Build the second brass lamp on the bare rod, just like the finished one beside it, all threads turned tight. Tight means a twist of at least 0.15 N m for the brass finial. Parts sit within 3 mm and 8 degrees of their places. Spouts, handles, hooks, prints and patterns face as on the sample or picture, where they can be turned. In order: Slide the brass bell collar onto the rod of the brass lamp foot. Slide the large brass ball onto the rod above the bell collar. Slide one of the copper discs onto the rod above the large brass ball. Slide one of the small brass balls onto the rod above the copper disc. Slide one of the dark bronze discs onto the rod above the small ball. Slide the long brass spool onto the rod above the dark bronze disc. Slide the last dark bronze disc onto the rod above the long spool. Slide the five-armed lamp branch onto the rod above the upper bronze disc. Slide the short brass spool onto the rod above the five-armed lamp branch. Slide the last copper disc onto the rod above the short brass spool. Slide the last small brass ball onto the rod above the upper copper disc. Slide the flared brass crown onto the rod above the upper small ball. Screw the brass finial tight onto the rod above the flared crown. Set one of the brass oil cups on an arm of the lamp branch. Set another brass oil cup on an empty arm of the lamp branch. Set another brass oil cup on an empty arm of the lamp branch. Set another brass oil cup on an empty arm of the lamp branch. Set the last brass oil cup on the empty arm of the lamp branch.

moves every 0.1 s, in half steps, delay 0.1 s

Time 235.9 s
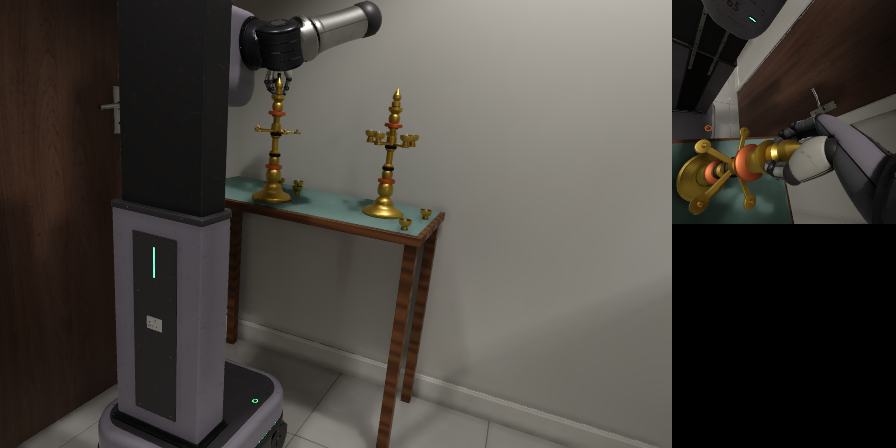C516 R452497625501600500403501477021t513522604i521554605m506555605r492536547e513446572

R497500502501630502500
R497498502502606503500
R498498501502574503500t501512497i499494499m499494498
R498500501501536502500t500504499i500498499m500498499
R498500501501506502500t500499500i500501500m500501500
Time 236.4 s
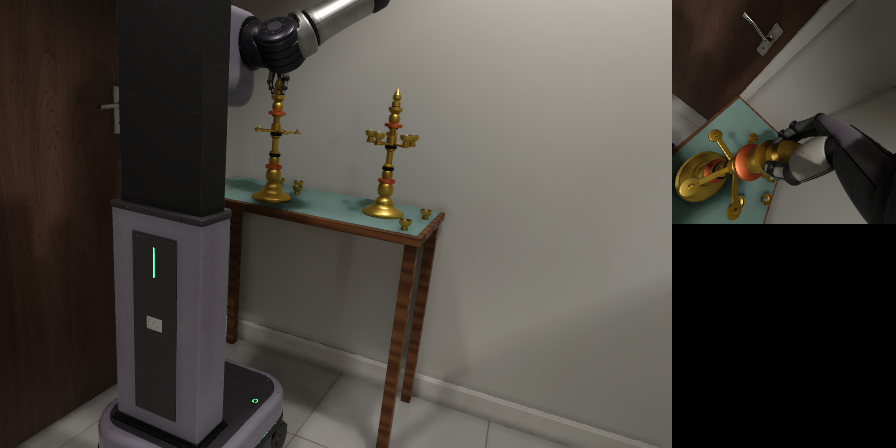C516 R452497625501600500416501555021t513521604i521554605m505555605r492536547e514433557

R497500502500476500500t500498500i500502500m500502500
R498500501500450500500t501497500i500504500m500503500
R498500501499418498500t500497500i500504500m500504500
R498500501498392501500m500502500
R496500501498374501500t500499500i500502500m500501500r500499502
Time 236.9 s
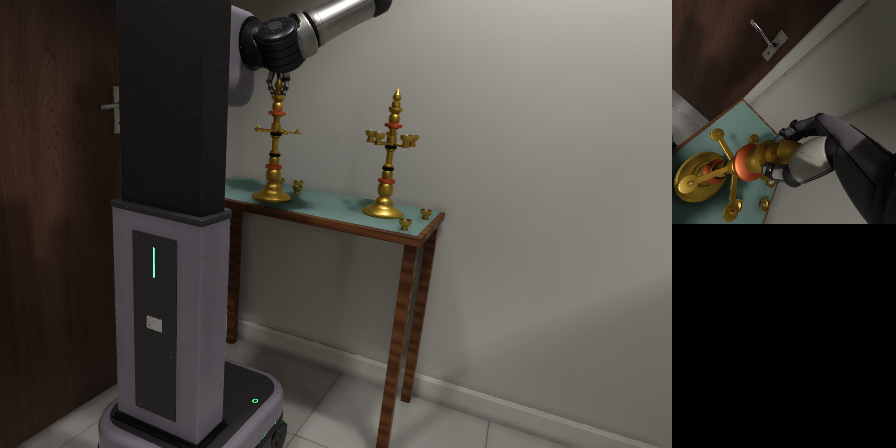C516 R452497625501600500408501540028t513518605i521558605m505559605r492536547e516438560

R496498501500366503500i499502500m500501500r500499504
R494498499500364503500r500498505
R496498498500364503500t499501500r500499505
R496498498498362501500r500499504
R496498498498362501500r500500503
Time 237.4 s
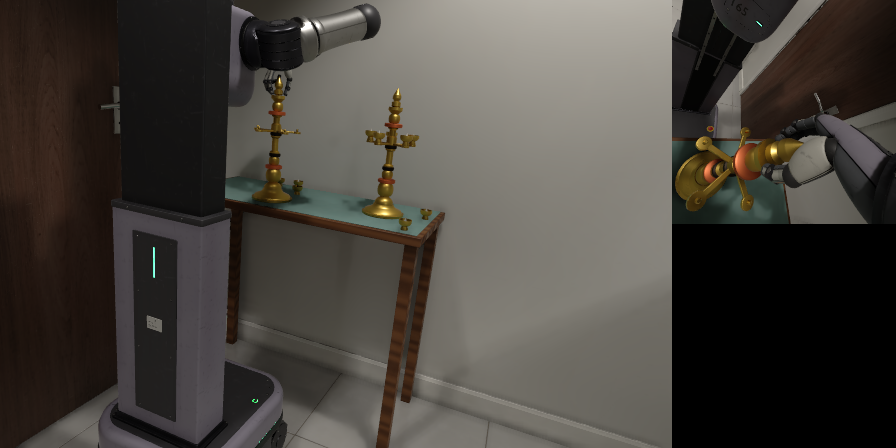C516 R452498625501600500411501454031t513517605i520561605m505561605r492534552e510449577

R496498498500362500500
R499498498500364500500
R499498498499364498500e422482538
R499498498499364498500e419448520
R496496498499364498500e415418501
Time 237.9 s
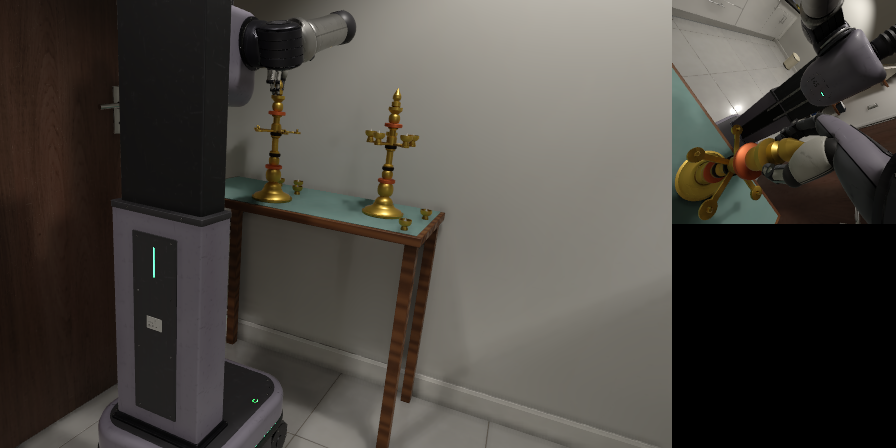C516 R452498625500600501486501401031t512518605i520561605m505561605r492534555e495451589

R496496498499364498500e414402482
R498498497499364498500e421398467
R500498497499364498500e435404455
R503498498497364500500e462422453
R503498498497364500500
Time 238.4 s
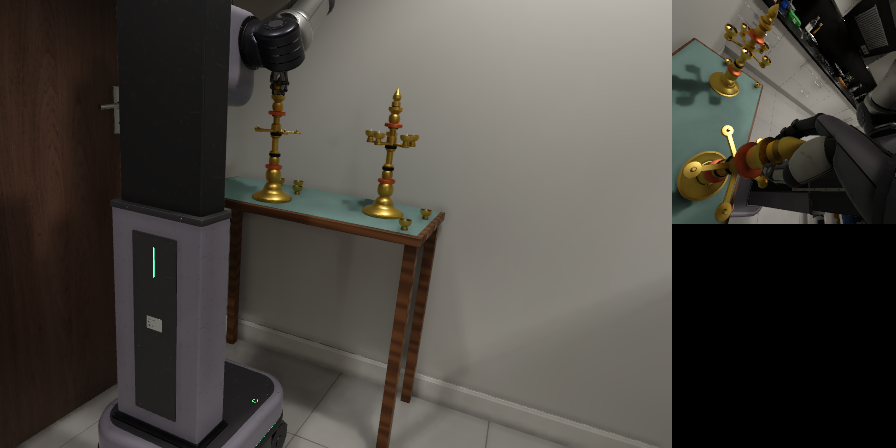C516 R451497625500600501572501430031t512518605i520562605m505561605r492534555e479433586

R502498499497364500500
R500498500499364498500
R499498498500362500500
R497498500500362500500t500505500i500496500m500497501
R497498500500364500500i500495500m500496501
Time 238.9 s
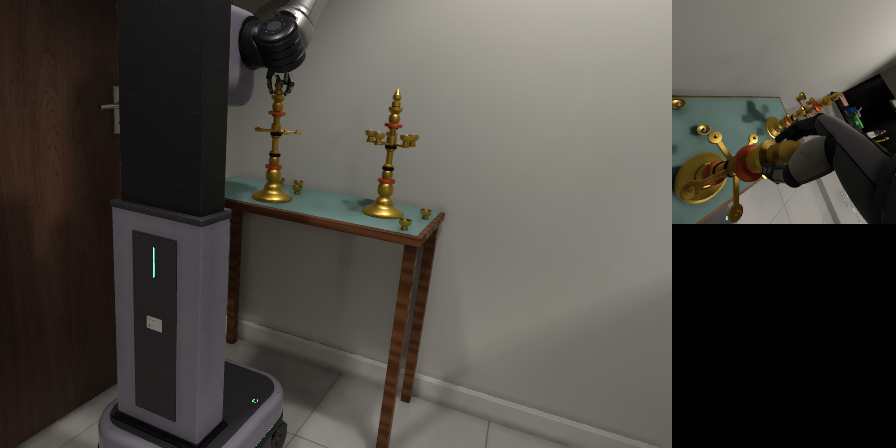C516 R452498625500600500599500517031t512518605i520561605m505561605r492534555e483425578

R497498500500370500500t500505500m500496500
R499498498502394499500t500499500i500495500m500494500
R499498498502424499500t500499500i500495500m500499500
R499500498502456499500i500495500
Rt500507499i500499500m500498499
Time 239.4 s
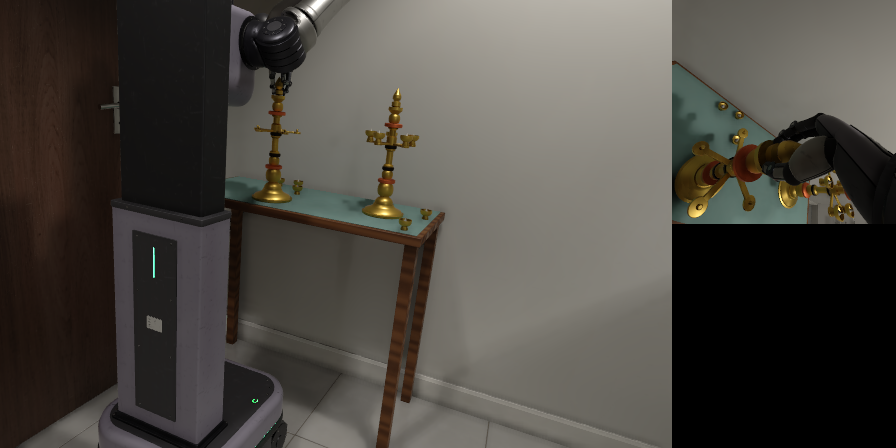C516 R452497625500600500555500583024t513519605i520555606m505556606r492534555e499426568

Rt500513497i499497499m500494498r500500498
Rm500495498
Rt500511497i499495498m500494498r500500498
Rt500512497r500500498
R498498501500502500500i499494498r500500498
R498498501500508500500r500500498
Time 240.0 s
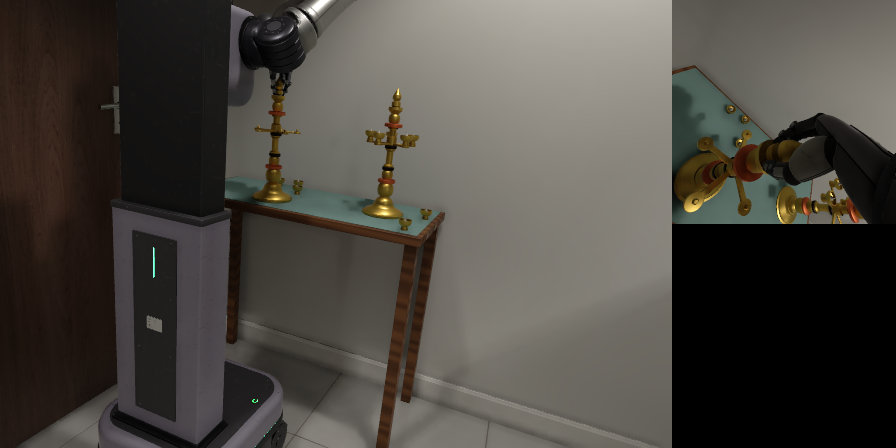C516 R452497625500600500547500588021t514521604i520555605m505556605r492534553e501426567

R497498500500516500500t499513497r500500498
R497498500500532500500m500494498r500500498
R499498498500552500500r500500498
R500498500499582498500t501513496m499493497r500500498
R500498500499608498500t502514496r500501498
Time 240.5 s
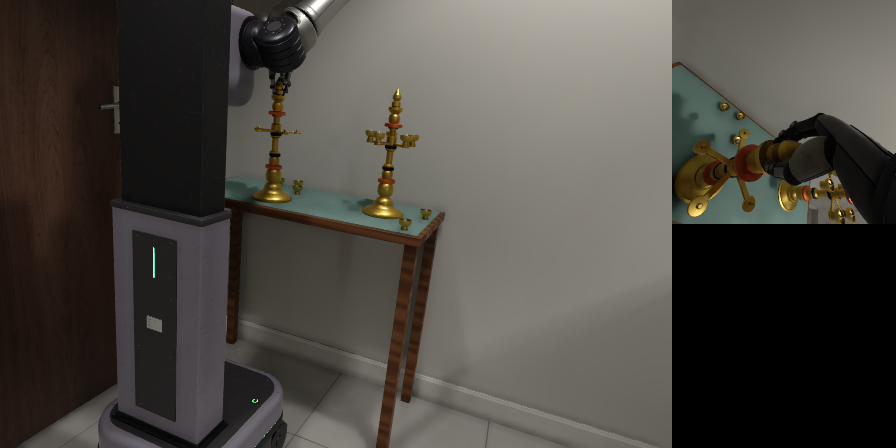C516 R452497625500600500560500580021t512522605i520555605m506556605r492534550e498425569

R499498498499626498500
R499498498500632500500
R498498497502634499500t502516496i499493498m500492497r500501499
R498498497502636499500
R498498497500636497500
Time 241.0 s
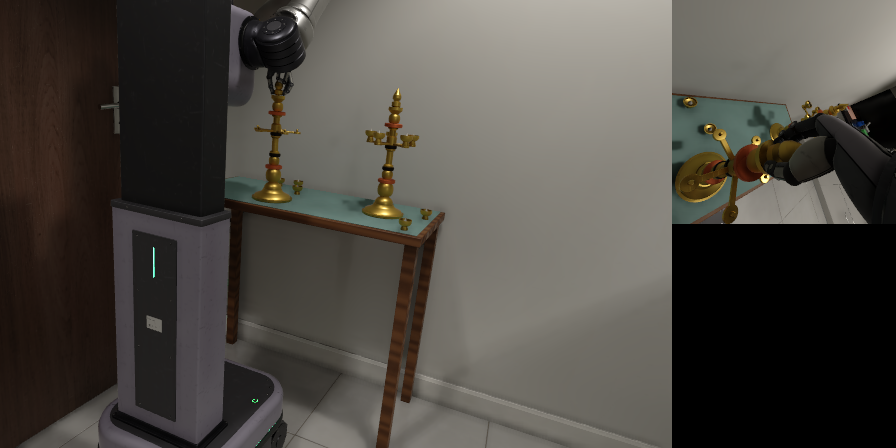C516 R452497625499600500599501510021t513522604i520555605m505556605r492535547e482425578

R498498497499636498500
R495498496500634500500
R495498496500634500500
R495498496500636500500
R495498496500636500500
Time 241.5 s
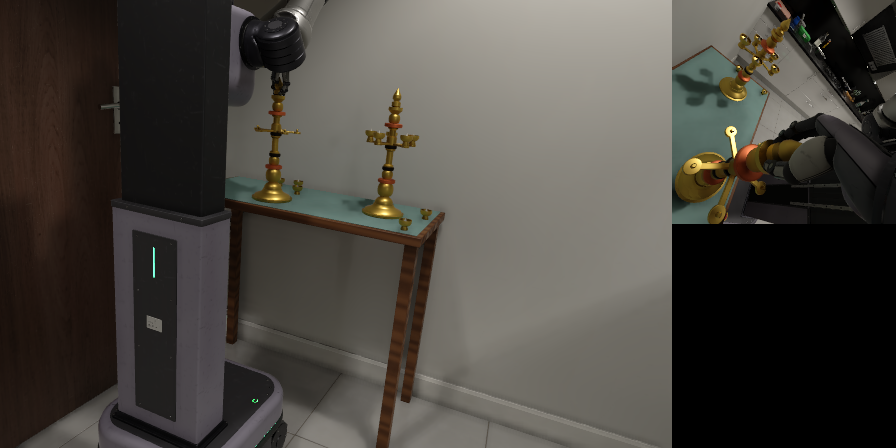C516 R452498625500600500567500426021t513522605i520555605m505556605r492536547e476431585

R494498499500636500500e547522501
R494498499500636500500e578536497
R494500499500636500500e608550488
R494500499498636501500t499515496e625560476
R494500499498636501500e631564460
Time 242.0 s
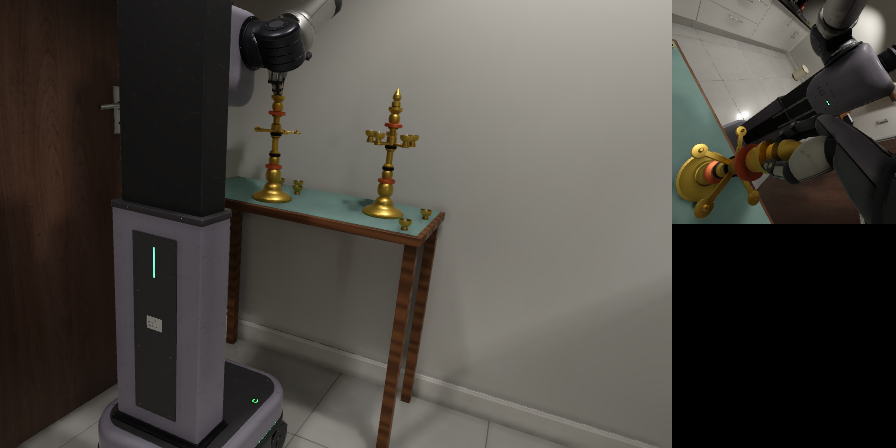C516 R452498625500600501480501402021t514522605i520555605m505556605r492536547e487437586

R494498499498638501500e627568448
R494498502500638500500e612550434
R494498502500638500500
R494498502501638502500
R494498502501638502500
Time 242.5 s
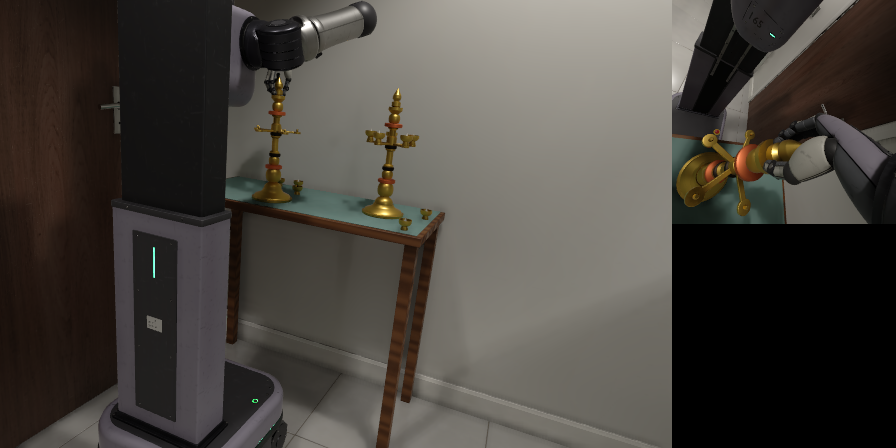C516 R452498625501600500409501459021t513522605i520555605m505556605r492536547e510447576

R495500503501636502500
R495498503501632502500
R497498502502606503500
R497498502502574503500t500512497i499495499m500494499
R498498504501536502500t500504499i500498499m500498499
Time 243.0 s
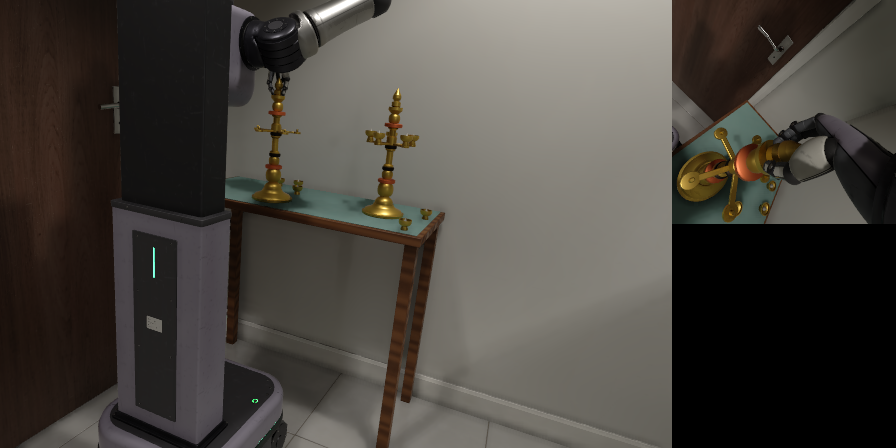C516 R452498625501600499411501547021t513522605i520554605m505555605r492536547e515435559

R498498504500506500500t501499500i500501500m500501500
R498500504500476500500t501498500i500503500m500502500
R498500501500448500500t501498500i500504500m500504500
R498500501500418500500t500497500i500504500m500504500
R498500501500392500500i500503500
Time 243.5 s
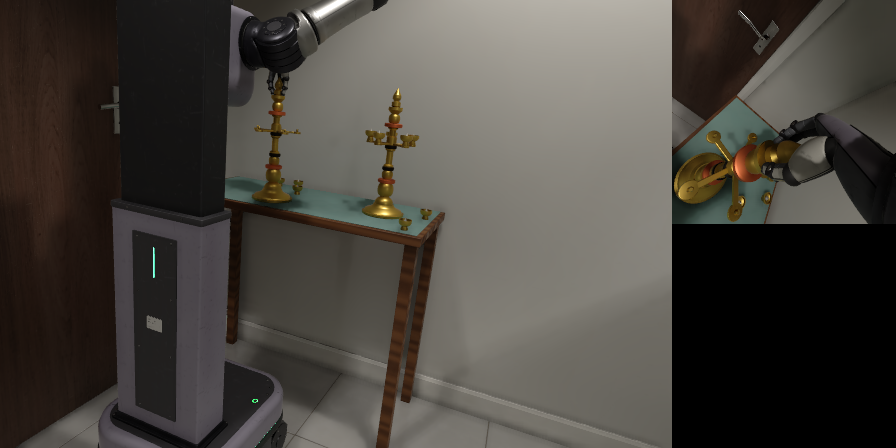C516 R451498625500600500413500550027t514518605i520557605m505558605r492536547e515434558

R497500500500376500500
R497500500498366501500t499500500i500501500m500501500r500499502
R496498498500364503500
R496498498500362503500
R496498498498362501500m500501500r500500501
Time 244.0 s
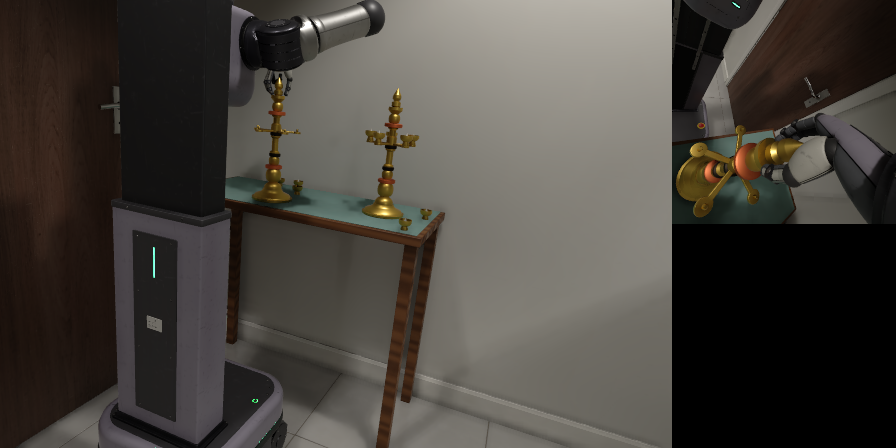C516 R452498625501600500404501471031t513516605i520560605m505560605r492535548e512447573

R496498498498362501500r500500501
R496498498498364501500r500499503
R498500497500364500500i500501500r500499503
R498498497499364498500r500499503e420482539
R499498498499364498500r500500502e416448520
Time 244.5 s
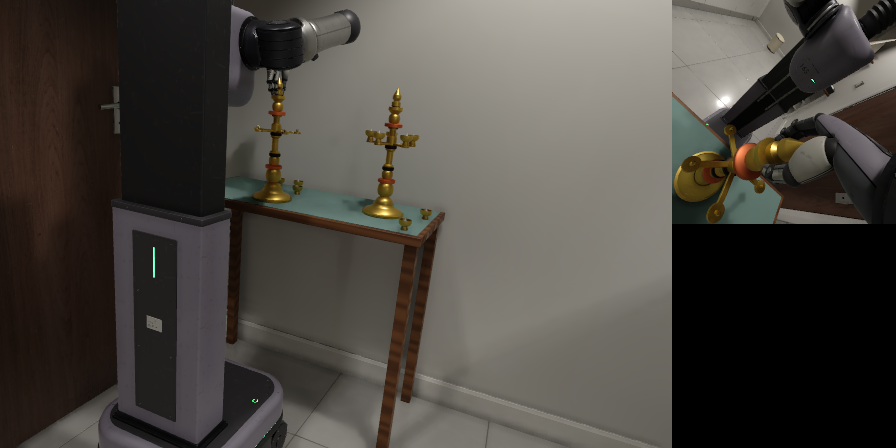C516 R452498625500600501467500405032t513516605i520561605m505561605r492534551e497451588

R497498500499364498500e413420502
R499498498499364498500r500500501e414402482
R499498498499364498500e420398466
R500498497499364498500e432404455
R502498499497364500500e462422453
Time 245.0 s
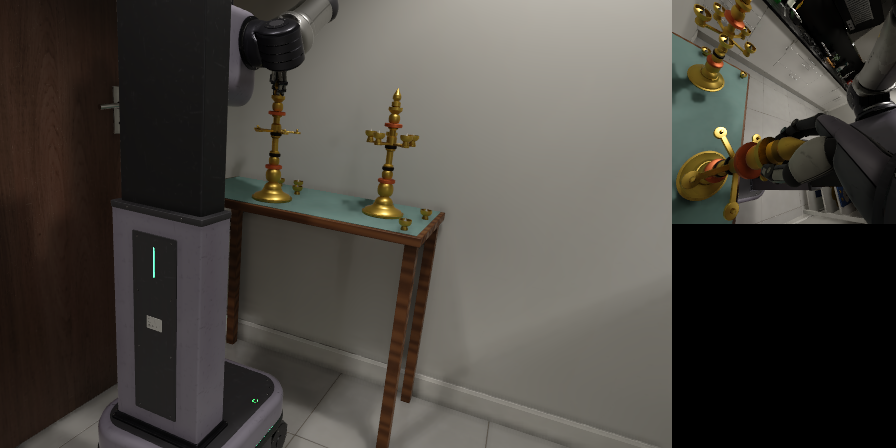C516 R451498625500600501557501418032t513516605i520561605m505561605r492534553e481437588

R502498499497362500500
R502498499497362500500t500501499r500500501
R500498500500362500500
R499498498500364500500r500500501
R499498498500364500500t500504500i500497500m500496500r500500501
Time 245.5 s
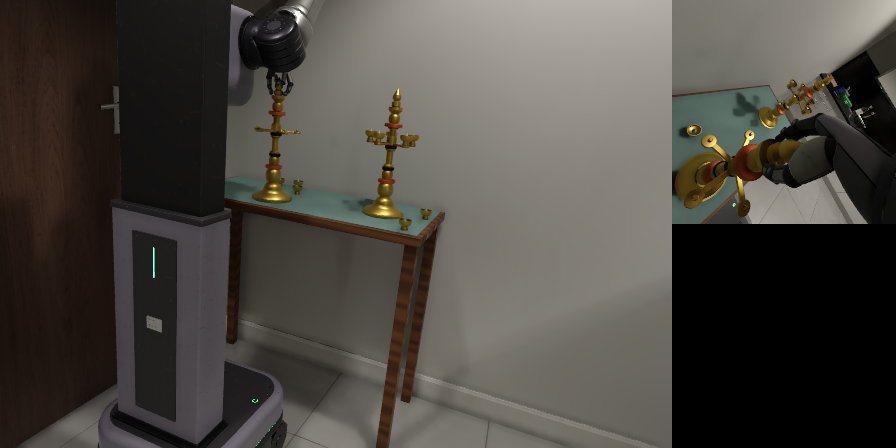C516 R452498625500600500600500498031t513517604i520561605m505561605r492534554e480425579

R496498498500364500500i500496500
R497498500500368500500t500504500i500496500m500495500
R497498500502394499500t499499500i500496500m500498500
R499498498502424499500i500496500m500501500
R497500500502458499500i500496500
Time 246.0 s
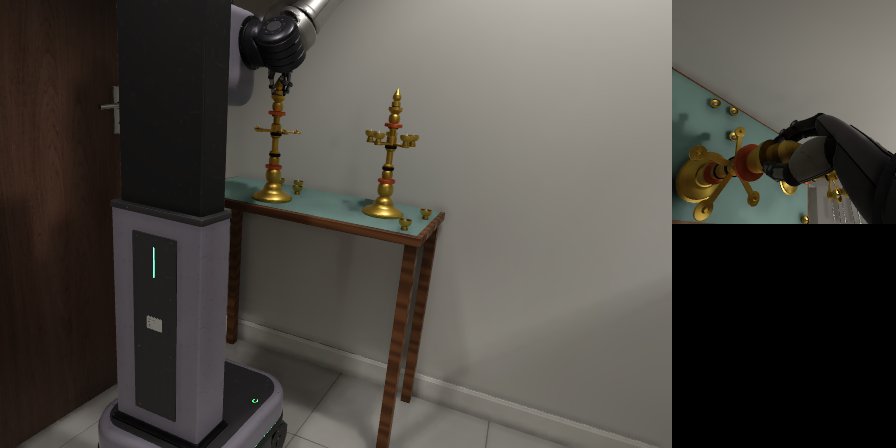C516 R452498625500600500563501578024t513520604i520557605m505557605r492534555e496425569

R497500500i500499500m501500500
Rt500506499i500499499m500497499
Rt501508499i499498499m500495499r500500498
Ri499497499
Rt500508499i499496499r500500497
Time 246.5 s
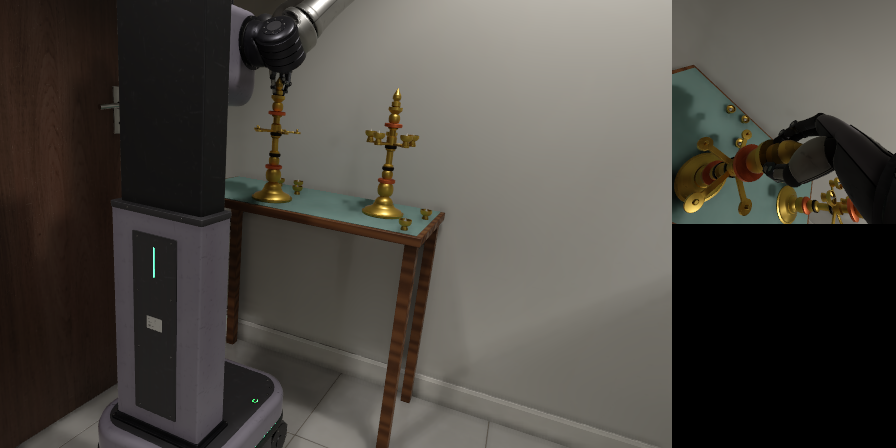C516 R452498625500600500548500588023t513520604i520556605m505557605r492534554e501426567

Rt500510498i499494499m500495499
R497498500500506500500r500500498
R499498498499516498500t500511497i500493499m500494498r500500498
R499498498499534498500t500512497r500500498
R499498498500556500500m499493498r500500498
R499500498500586500500r500500498
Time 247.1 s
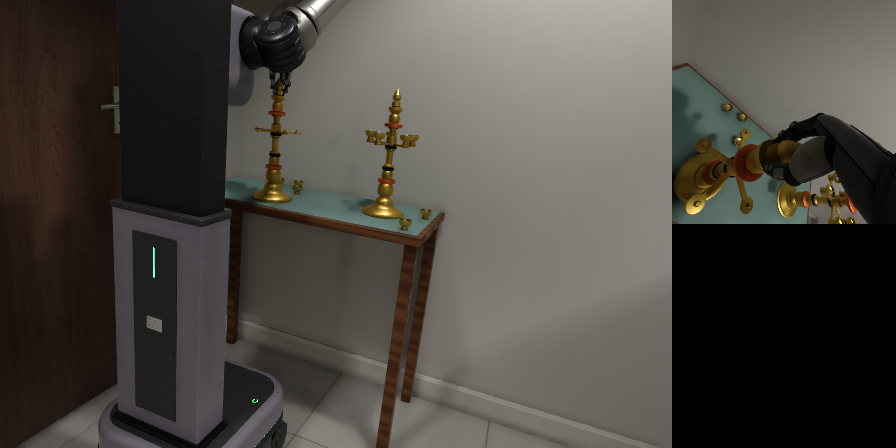C516 R452498625500600500554500584022t512521604i520554605m506556605r492534550e499425568

R499500498500612500500t501512497r500501498
R499500498500628500500t502513497i498494498
R499500498499636498500m500493497
R498500497499638498500t502515496i498493498r500501499
R498498497499640498500m500492497
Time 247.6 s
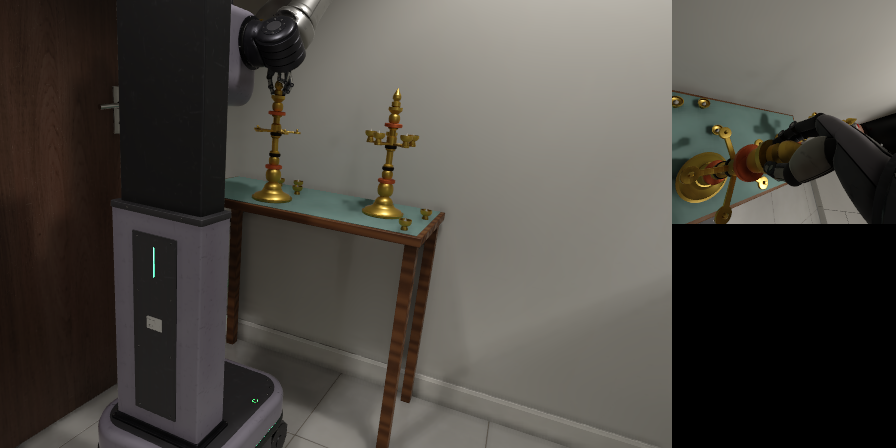C516 R452498625499600500597501526021t512521604i520554605m505555605r492535548e484424577

R498498497502640499500
R495498496502640499500r499501499
R495500496500640497500
R495500496499640498500
R496500498500640500500e511522512
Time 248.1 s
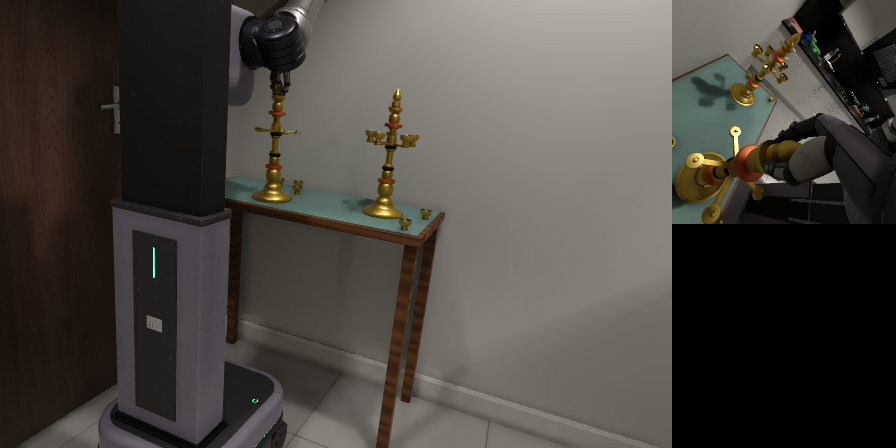C516 R452498625500600500576500435021t512521604i520554605m505555605r491536547e476430585

R494500499500640500500e535522505
R494500499500640500500e570534500
R494500499500642500500e605548493
R494500499500642500500e626558481
R494500499500642500500e634564465
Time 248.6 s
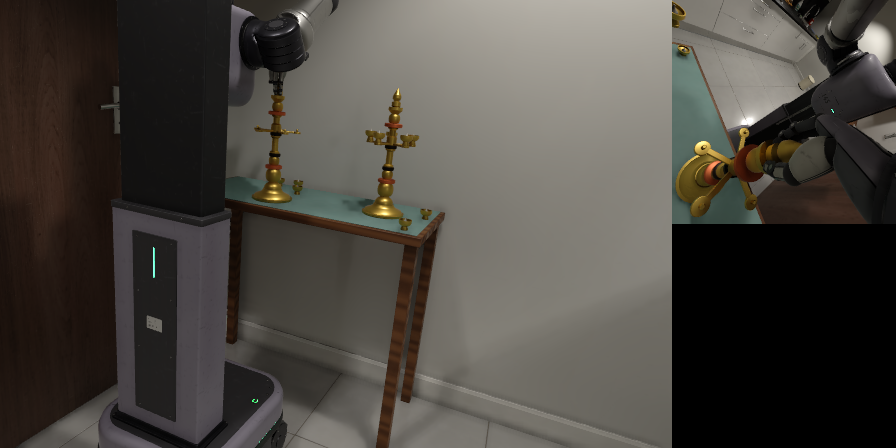C516 R452498625501600500489500401021t513521604i520554605m505555605r491536546e484436586

R496500501501642502500e634568450
R496500501501638502500e622558437
R496500501501614502500
R496500501501586502500
R495500503501564502500
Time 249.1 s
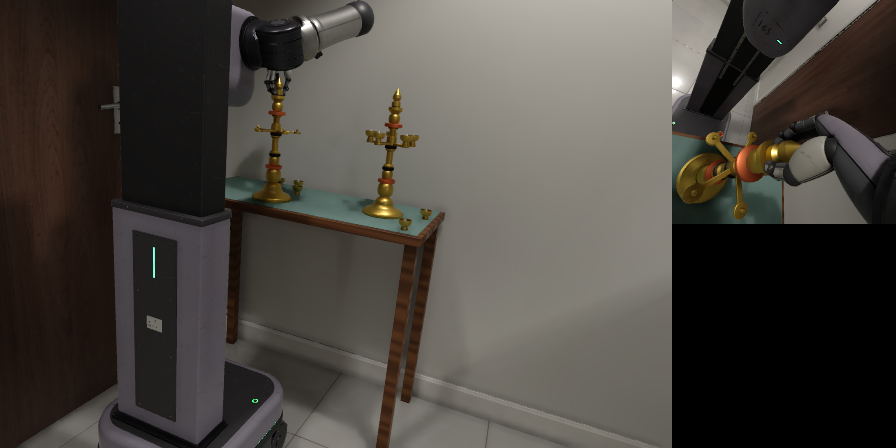C516 R452498624501600500414501450021t512521604i520554605m505555605r491536546e508447577

R495500503501552502500
R497500502500548500500
R497500502500546500500t500516496m500493497
R497500502502544499500
R497500502502540499500t500512497i499495498m500495498
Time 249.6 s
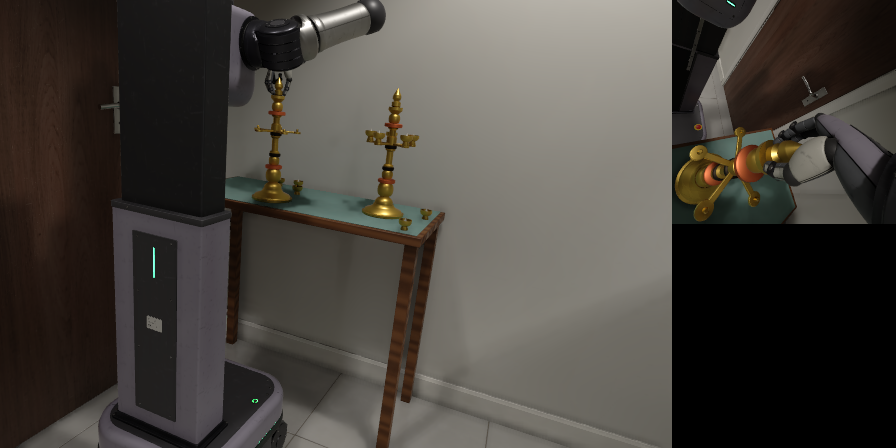C516 R452498625500600499401500487021t513521604i520554605m505555605r491536546e514445570

R497500502502522499500t500504499i500498499m500498499
R497500502500500500500t501499500i500501500m500501500
R497500502500472500500t501498500i500502500m500502500
R497500502500446500500t501497500i500504500m500503500
R498500501500416500500t500497500i500504500m500504500
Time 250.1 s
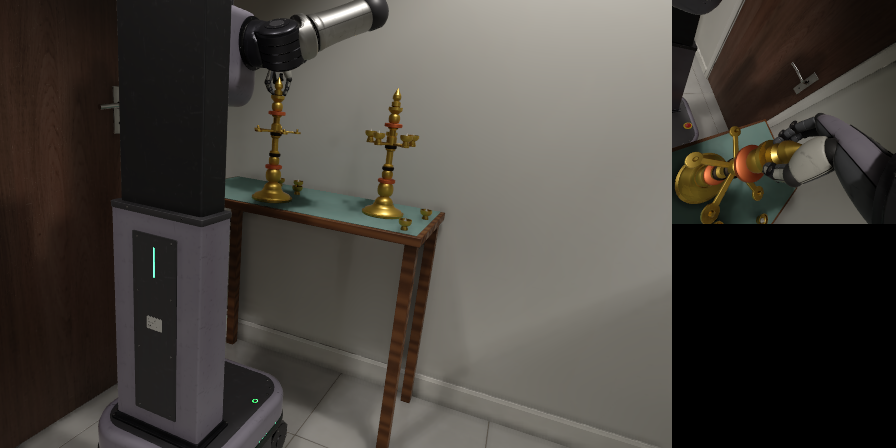C516 R452498625500600500400500498025t513519605i520555605m505556605r491536546e515444568

R497500500500388500500
R497500500500370500500t500499500
R496500498500362500500i500501500
R496500498498360501500
R498500497498358501500m499501500
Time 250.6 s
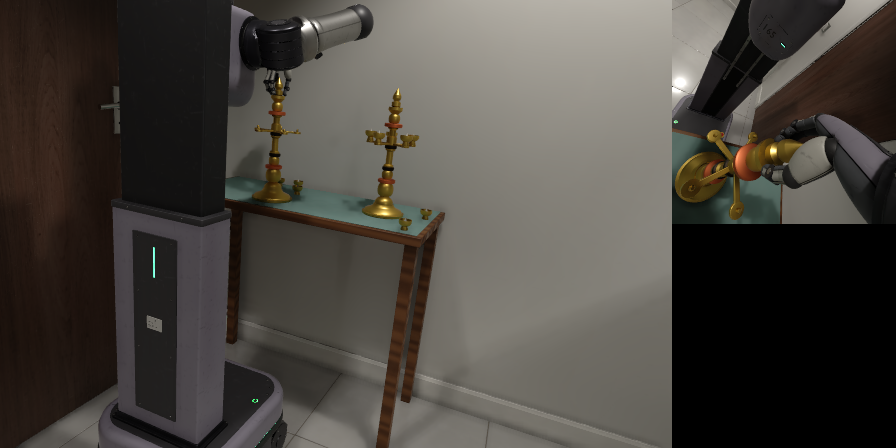C516 R452498625500600500427501432031t513516604i520559605m505560605r491536546e505449581

R499500498500358500500
R499500498499358498500e421478533
R497498500499358498500t500501500e417442514
R497498500500358497500i500501501m501500500e415414494
R500498500500358497500e418398474
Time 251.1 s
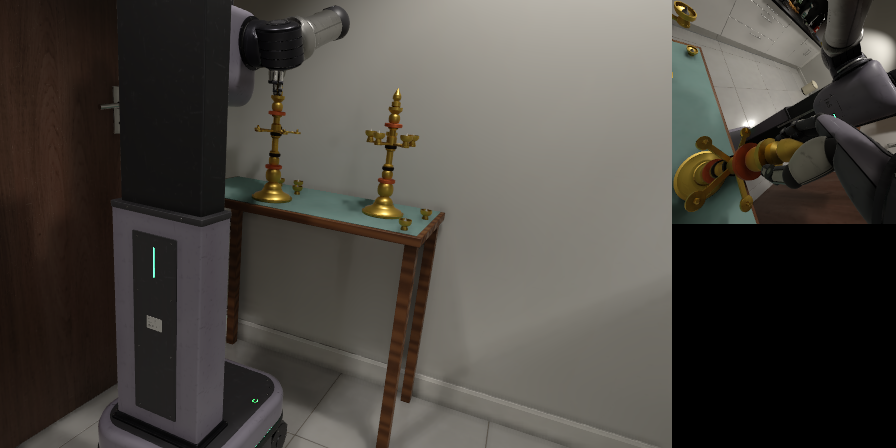C516 R451498625499600500515500401032t513516604i520561605m504560605r491536546e490447590

R500498500499358498500i499498500e421392457
R503498500499360498500i499497500e444406449
R504500499497360500500
R502500499497358500500i500496499
R500500500497358500500
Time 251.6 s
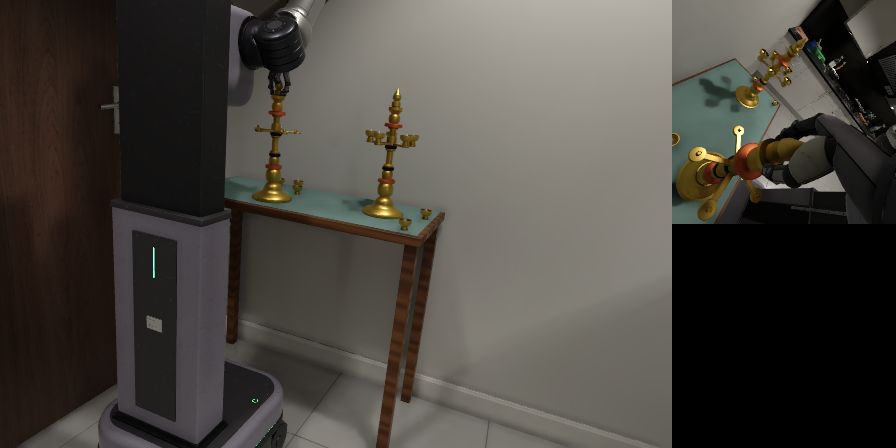C516 R452498625500600501590500457032t513517604i519561606m506561605r491536546e477429583

R498498501500358500500
R497498500500358500500
R496498498500358500500
R496498498500358500500
R496498498500360500500
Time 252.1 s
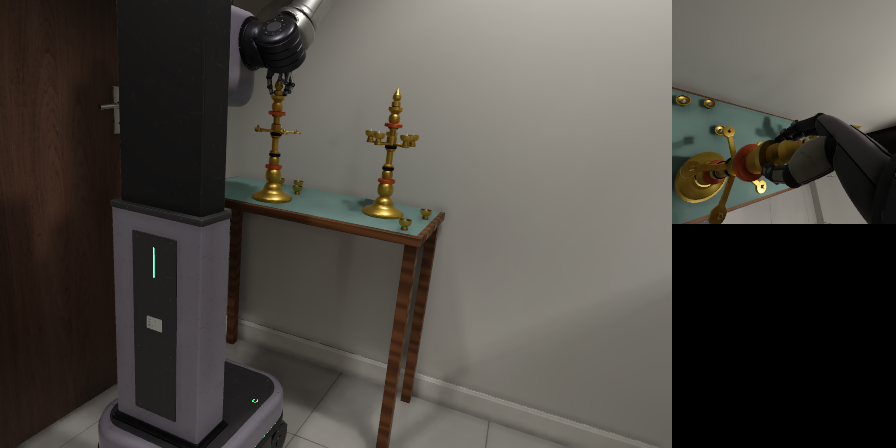C516 R452498625500600499586501551030t513517604i519559605m506560605r491536546e489424574

R499500498500360500500t500504500i501500500m500497501r501497509
R499500498502360499500t500505500i501501500m500496500
R499500498502364499500t500505500m500495500
R497500500503390500500t500505500m499500500
R498500501503422500500t500502500i500499500m500499500
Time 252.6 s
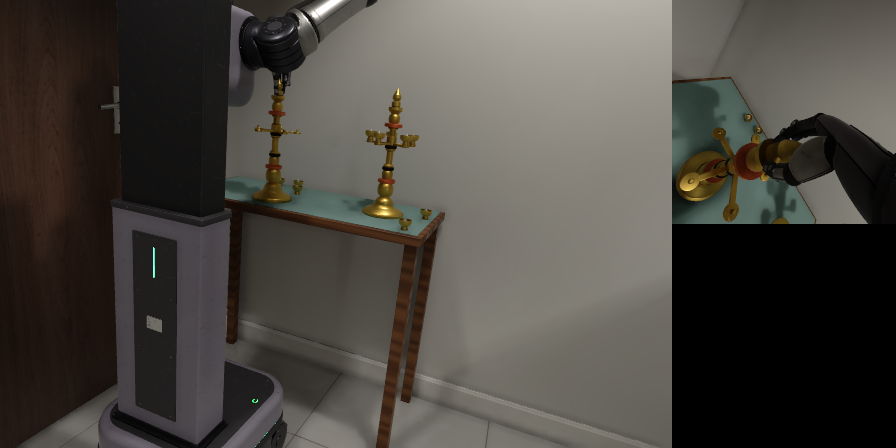C516 R452498625500600499507501600025t513521605i520559605m505557605r492533555e511432561

R497500502503454500500t499508498i499496500m500496499r500501499
Rt500513496i499493499m500493498r500500497
Rt500515495i499493498m500493497
Rt500516495i499493498m500492497r500500498
Rr500500498
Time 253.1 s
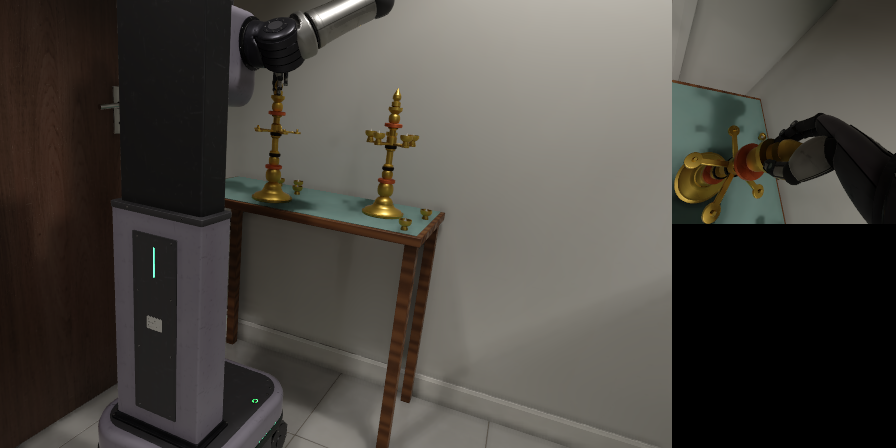C516 R452498625500600500472500596021t514522604i520556605m505556605r492534553e517437558

Rt499514496i500495499m500493498r500500498
Rt499515496i500494499m500492498r500500498
Rr500500498
Ri499495499r500500498
R498500501500502500500t499518495i499494499m500492497r500501498
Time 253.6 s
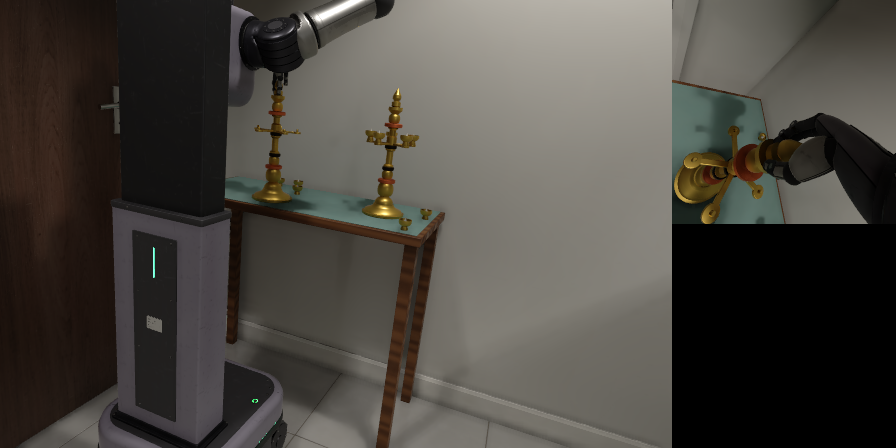C516 R452498625500600500471500596021t514522604i520556605m505556605r492534550e517437558

R498500501500508500500t500525491i498491497m500488495
R498500501499520498500t501526490i498490496
R498500501499538498500i499490497r500501499
R498500501499558498500
R498500501500576500500
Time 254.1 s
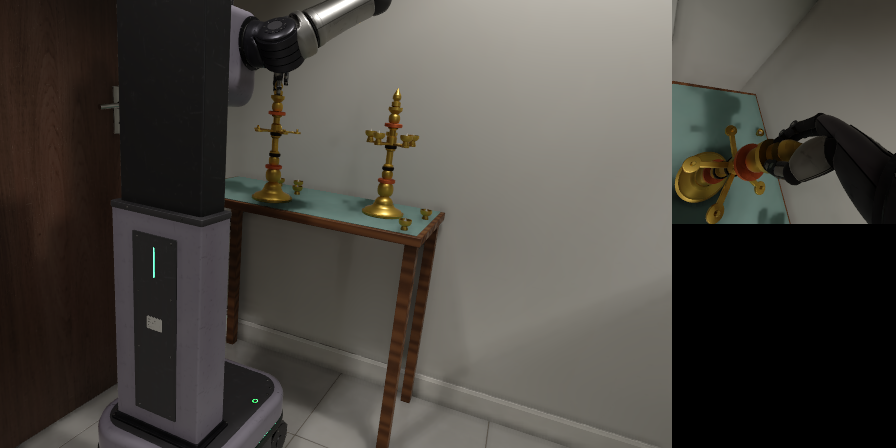C516 R452498625500600500484500599020t513523604i520555605m506556605r492535548e516436558

R498500501500590500500
R498500501500600500500
R498500501500604500500
R498500501502604499500
R500500500502604499500
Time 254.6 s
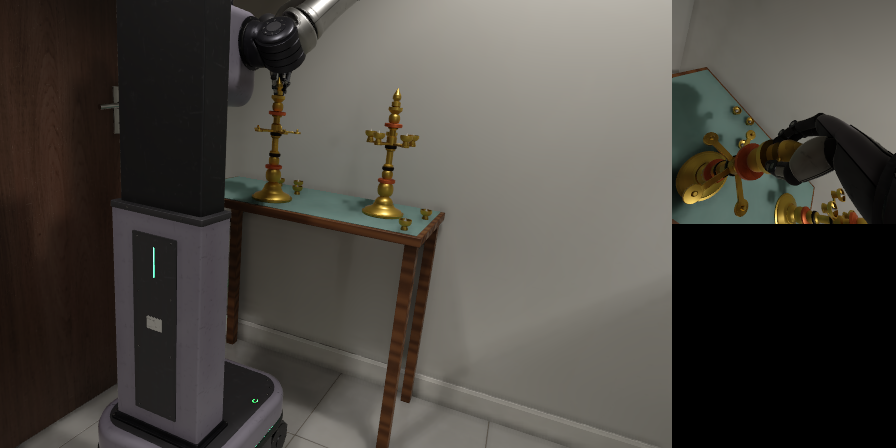C516 R451498625500600499546501589020t511523604i521555605m506557605r492535548e503427565

R500500500502604499500i498491497m498486494r499501499
R502500499500606500500t507527489i498490496m498484493
R502500499500606500500t507525490i498491497m498485494
R500500497500604500500t507529488i498490496m499484493
R500500497502604499500t508532485i497488496m499482492
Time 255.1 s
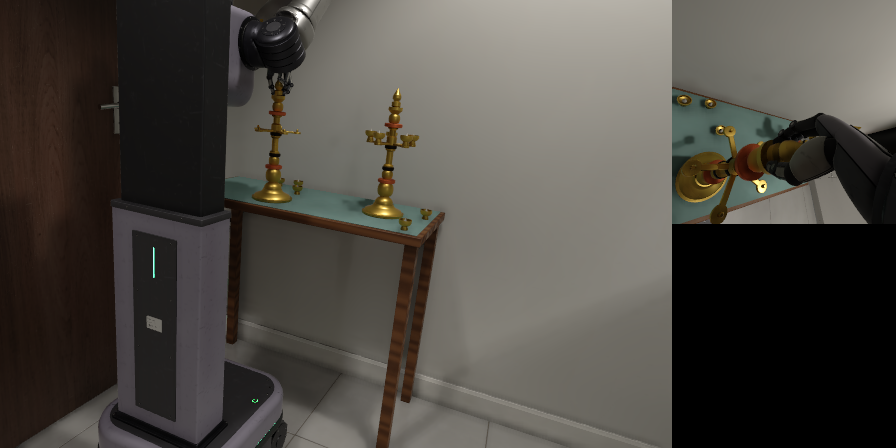C516 R452498625500600499593500536020t510523604i521554605m505557605r491536547e486423574

R499500496502598499500t508534483i497487495m499481491
R499500496500578500500
R499500496500558500500t509533484i498486495
R499500496500544500500
R499500496500538500500
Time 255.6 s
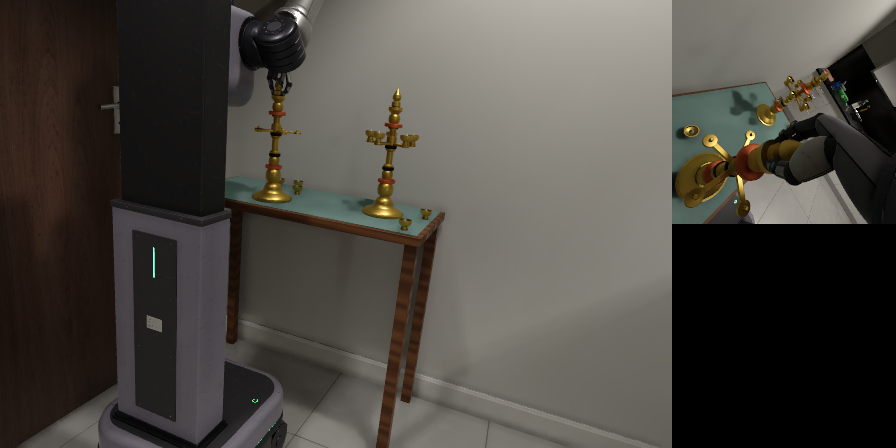C516 R452498625500600500598500481019t512524604i520555605m504556605r491536547e478426581

R498500497500536500500
R499500496500536500500
R499500496500534500500
R498500497500534500500
R498500497500534500500
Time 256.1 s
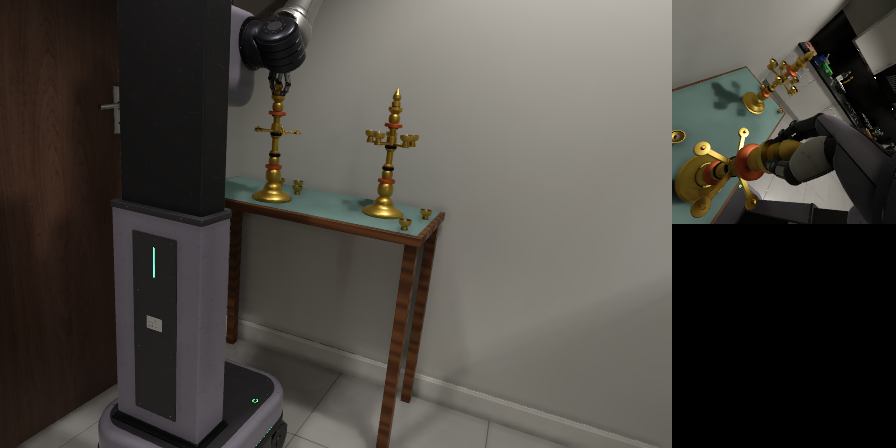C516 R452498625500600500590500457019t512524604i521555605m504557605r491536547e476428583

R498498497500500500500
hold
hold
hold
hold
